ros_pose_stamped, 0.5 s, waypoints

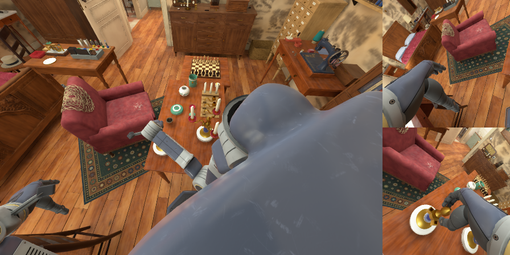R 498 -172 205, -1 0 -100, 87 -49 0, 29, tips 15 25 124, 24 67 125, 6 70 126, -10 43 56, -22 41 51. L 421 240 385, 0 0 -100, -100 0 0, 96, tips 15 12 123, 21 -106 124, 4 -106 125, -13 -107 122, -28 -104 102. Base. Head -45 57. Camera 83 -49 871, 38 -38 -84, -71 -71 0
right_pose: {position: {x: 0.4981, y: -0.1721, z: 0.2050}, orientation: {x: -0.864, y: -0.504, z: 0.003, w: 0.000}}
right_gripper: {position: 0.0288}
right_thumb: {thumb_x: 0.0149, thumb_y: 0.0246, thumb_z: 0.1241}
right_index: {index_x: 0.0238, index_y: 0.0672, index_z: 0.1249}
right_middle: {middle_x: 0.0065, middle_y: 0.0696, middle_z: 0.1258}
right_ring: {ring_x: -0.0097, ring_y: 0.0431, ring_z: 0.0560}
right_little: {little_x: -0.0218, little_y: 0.0413, little_z: 0.0509}
left_pose: {position: {x: 0.4208, y: 0.2400, z: 0.3853}, orientation: {x: 0.707, y: -0.707, z: 0.000, w: 0.002}}
left_gripper: {position: 0.0960}
left_thumb: {thumb_x: 0.0151, thumb_y: 0.0120, thumb_z: 0.1231}
left_index: {index_x: 0.0211, index_y: -0.1057, index_z: 0.1242}
left_middle: {middle_x: 0.0040, middle_y: -0.1062, middle_z: 0.1253}
left_ring: {ring_x: -0.0125, ring_y: -0.1069, ring_z: 0.1215}
left_little: {little_x: -0.0281, little_y: -0.1044, little_z: 0.1022}
base: {forward: 0.0000, left: 0.0000, turn_left: 0.000}
head: {pan: -0.785, tilt: 1.001}

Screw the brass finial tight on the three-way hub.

right_pose: {position: {x: 0.4983, y: -0.1732, z: 0.2047}, orientation: {x: -0.544, y: -0.839, z: 0.001, w: 0.003}}
right_gripper: {position: 0.0282}
right_thumb: {thumb_x: 0.0144, thumb_y: 0.0244, thumb_z: 0.1242}
right_index: {index_x: 0.0238, index_y: 0.0681, index_z: 0.1248}
right_middle: {middle_x: 0.0065, middle_y: 0.0689, middle_z: 0.1257}
right_ring: {ring_x: -0.0097, ring_y: 0.0407, ring_z: 0.0627}
right_little: {little_x: -0.0214, little_y: 0.0397, little_z: 0.0556}
left_pose: {position: {x: 0.4204, y: 0.2397, z: 0.3856}, orientation: {x: 0.707, y: -0.707, z: 0.000, w: 0.002}}
base: {forward: -0.0001, left: 0.0000, turn_left: 0.000}
